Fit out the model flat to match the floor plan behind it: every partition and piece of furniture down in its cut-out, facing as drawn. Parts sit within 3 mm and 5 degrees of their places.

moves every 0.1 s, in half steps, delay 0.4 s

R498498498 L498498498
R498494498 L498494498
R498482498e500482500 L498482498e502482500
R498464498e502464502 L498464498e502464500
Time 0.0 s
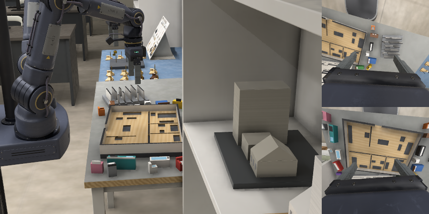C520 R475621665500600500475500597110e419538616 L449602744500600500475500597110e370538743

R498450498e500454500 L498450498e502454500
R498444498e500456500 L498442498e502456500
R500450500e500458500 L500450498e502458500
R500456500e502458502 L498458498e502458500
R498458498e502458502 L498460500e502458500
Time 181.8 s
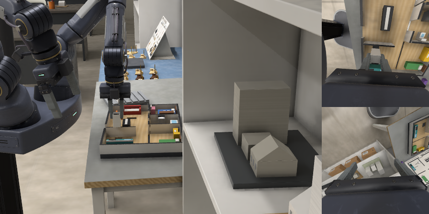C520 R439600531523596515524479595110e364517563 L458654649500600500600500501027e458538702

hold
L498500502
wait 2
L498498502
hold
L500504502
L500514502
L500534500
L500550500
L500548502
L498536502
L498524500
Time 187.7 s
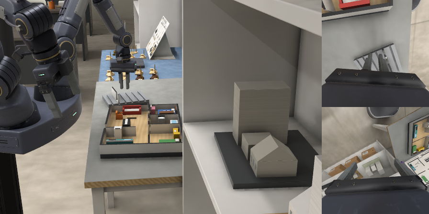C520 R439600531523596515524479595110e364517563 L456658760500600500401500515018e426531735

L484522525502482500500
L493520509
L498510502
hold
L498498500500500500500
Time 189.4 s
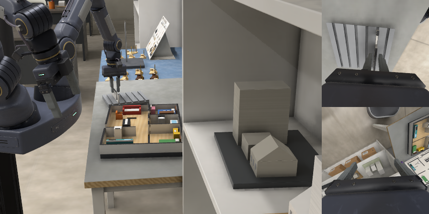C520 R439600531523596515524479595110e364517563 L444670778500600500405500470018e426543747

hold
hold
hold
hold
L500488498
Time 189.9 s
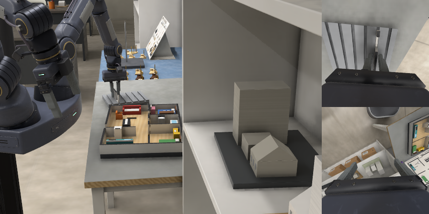C520 R439600531523596515524479595110e364517563 L444674778500600500405500470006e427545749

L500474498
L499454496500502498500
L500440490500506500500
L506440473500518500500
L513450453500532500500
L519470432500548500500
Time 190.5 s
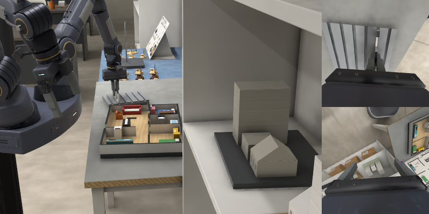C520 R439600531523596515524479595110e364517563 L444671778500600500405500470005e426541746

L525484417500560500500
L527492408500566500500
L529494406498566500500
L531494404498568500500
L529494406500568500500e505490483
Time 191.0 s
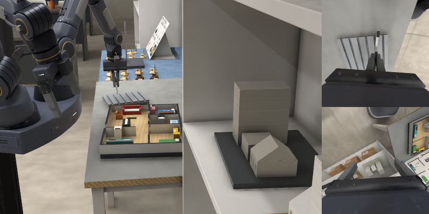C520 R439600531523596515524479595110e364517563 L447659767500600500400500498005e423531736

L527494408500566500500
L527496406498566500500
L529496404498568500500
L527494404500568500500
L527494404500566500500
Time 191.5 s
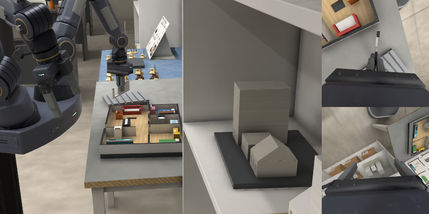C520 R439600531523596515524479595110e364517563 L455657742500600500417500555005e424528731

L527494408500566500500
L529496406498568500500
L527496406498568500500
L527494406498566498500
L529494404500568498500
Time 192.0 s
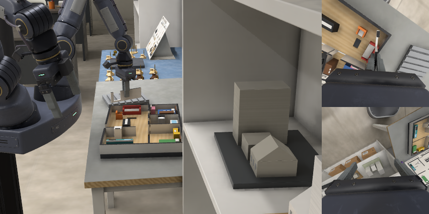C520 R439600531523596515524479595110e364517563 L462656720500600500458500591005e429527727

L529494408500566500500e546520482
L527494406500566500500e548524482
L527494408498566500500
L527494408498566498500
L527494406500568498500
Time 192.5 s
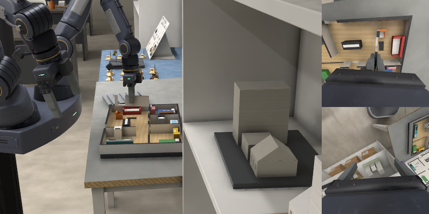C520 R439600531523596515524479595110e364517563 L471655693500600500525500597005e442531720

L527496408500566500500
L527496408500566500500
L527494408498564498500
L526496411498564498500
L524500415500562500500
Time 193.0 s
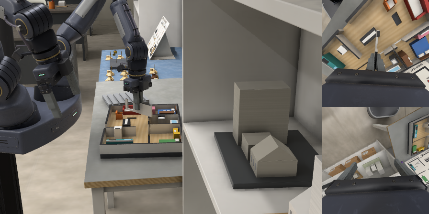C520 R439600531523596515524479595110e364517563 L478654668500600500576500565005e455538713

L519510434500548500500e541542465
L514520453500534498500
L507522479500518498500
L501518492
hold
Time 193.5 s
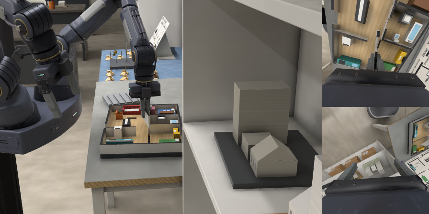C520 R439600531523596515524479595110e363517563 L486654645499600500599501513005e467547702

L498502502
hold
hold
L498502500
L498506500
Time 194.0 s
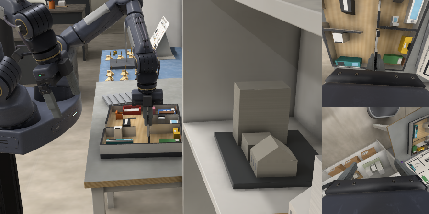C520 R439600531523596515524479595110e363517563 L487658640500600500600500502005e470551699

L500516502
L500528502
L500540502
L498546502
L498536502
L498524502
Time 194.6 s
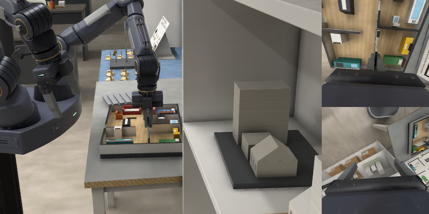C520 R439600531523596515524479595110e363517563 L487662640500600500600500502005e471553698

L498516500
L498514500
L498512502
L498510502
hold
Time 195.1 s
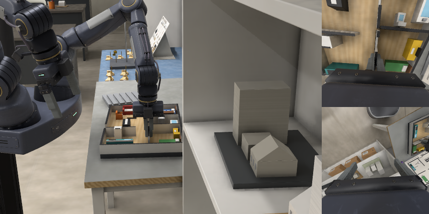C520 R439600531523596515524479595110e363517563 L487670640500600500600500502005e474558696

L498502500
hold
hold
L498502500
L498504500500500500514
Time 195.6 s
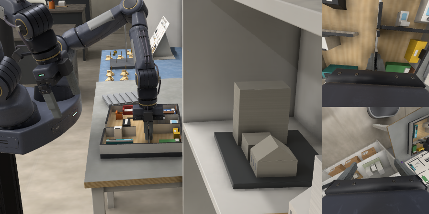C520 R439600531523596515524479595110e363517563 L487673640500600500600500502005e475559695

L498504500500500500511
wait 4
L498496502
L498486502
L498472502
L498452502e487478520
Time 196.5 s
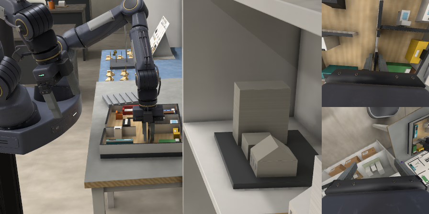C520 R439600531523596515524479595110e363517563 L487673640500600500600500502016e475559694

L499434506500498500500
L501426520500492500500
L502420536500484500500
L502424560500474500500
L505426576500466500500
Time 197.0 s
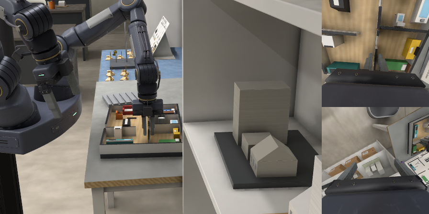C520 R439600531523596515524479595110e364517563 L487664641500600500600500502016e472554698

L505432588500460502500
L505432590500460502500
L503432591500460500500
L503430593500460500500
L505432590500460500500
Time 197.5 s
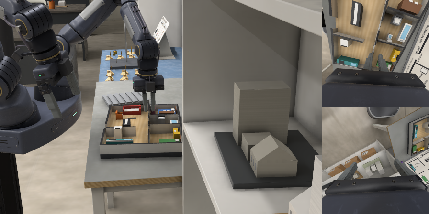C520 R439600531523596515524479595110e364517563 L488646654500600500597500523016e461542708

L505432590500458502500
L505434590500458502500
L505434590500460500500
L505432590502460500500
L503432591502460500500
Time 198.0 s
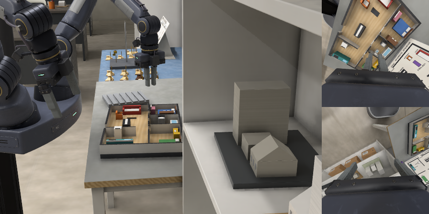C520 R439600531523596515524479595110e364517563 L490627680500600500580500560016e436528721

L505432590500460500500
L505432590500460500500
L504440585500462502500
L503448579500464502500
L501468565502470500500
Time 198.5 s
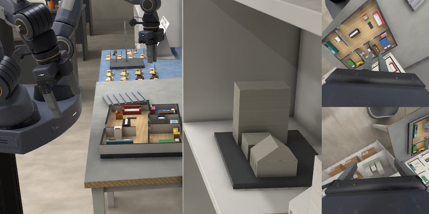C520 R439600531523596515524479595110e364517563 L492609704500600500553500585016e421522721

L499490545502480500500
L500506524
L499512508500496500500
hold
hold
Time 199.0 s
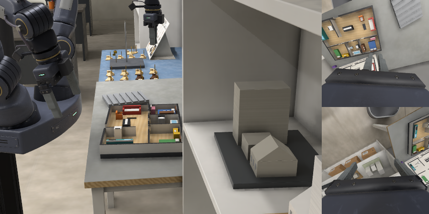C520 R439600531523596515524479595110e364517563 L493599722500600500527500596016e417520721

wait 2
L498500500
B500504500
B500515500
B500531499
B500544499
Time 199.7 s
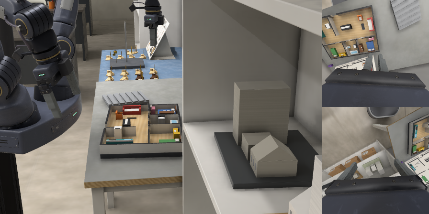C520 R439600531523596515524479595110e364517563 L493601723500600500525500597016e418521721

B499553499
B499558499
B500555499
B500547499
B500534500
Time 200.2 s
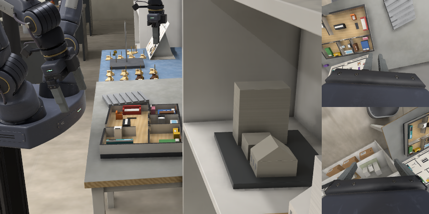C520 R442600544524596515524479595110e366517574 L496601736500600500525500597016e421521732

B500518500
B505506500
B514505500
B521507500
B519507500
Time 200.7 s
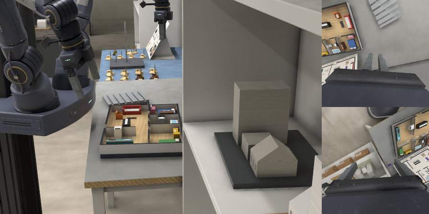C520 R448599568523596515525480595110e372517599 L503601760499600499525501597016e427521757

hold
hold
hold
hold
hold
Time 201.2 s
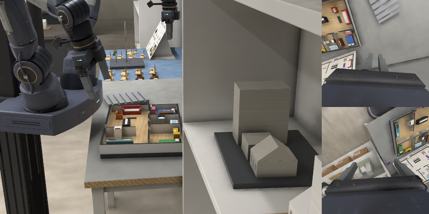C520 R456600568523596515525479595110e380517600 L511601760499600500525500597016e434521758

hold
hold
hold
R505506507498508500500
R515514516498518502500
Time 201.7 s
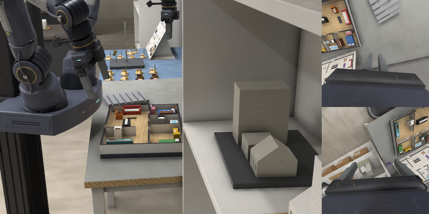C520 R455600568523596515525479595110e380517600 L510601760499600500525500597016e435521758

R531526529497532505500
R545538539495546507460
R555548550494558511460
R560552555494564511460
R560554559496566511500
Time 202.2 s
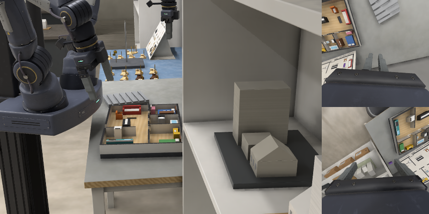C520 R459603571523597511537481591110e382517600 L510601760500600500525500597016e435521758

R561556561498566512460
R561554561500568512460
R560554559500566512465
R556552554502558510500
R552550546501548508500
